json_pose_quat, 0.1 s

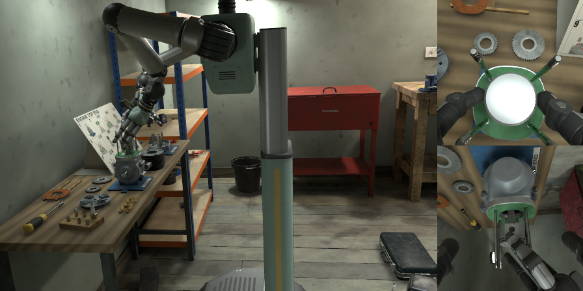R 488 -130 228, 0 71 -70, -100 0 0, 100, tips 0 -60 145, 23 102 129, 0 58 147, -23 103 129. L 485 7 201, 58 3 -82, 2 -100 -2, 48, tips 0 34 145, 23 -78 145, 0 -32 147, -23 -78 145. Base. Camera -113 1534 596, 14 -95 -27, -99 -13 -5
{"right": {"position": [0.488, -0.130, 0.228], "rotation": [0.273, -0.650, 0.654, 0.274], "gripper": 0.100, "thumb": [0.000, -0.060, 0.145], "index": [0.023, 0.102, 0.129], "middle": [0.000, 0.058, 0.147], "ring": [-0.023, 0.103, 0.129]}, "left": {"position": [0.485, 0.007, 0.201], "rotation": [0.013, -0.953, -0.009, -0.303], "gripper": 0.048, "thumb": [0.000, 0.034, 0.145], "index": [0.023, -0.078, 0.145], "middle": [0.000, -0.032, 0.147], "ring": [-0.023, -0.078, 0.145]}, "base": [0.000, 0.000, 0.000]}

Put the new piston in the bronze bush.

{"right": {"thumb": [0.000, -0.059, 0.145], "ring": [-0.023, 0.103, 0.128]}, "left": {"position": [0.486, 0.008, 0.201], "gripper": 0.051, "thumb": [0.000, 0.037, 0.145], "middle": [0.000, -0.034, 0.147]}}
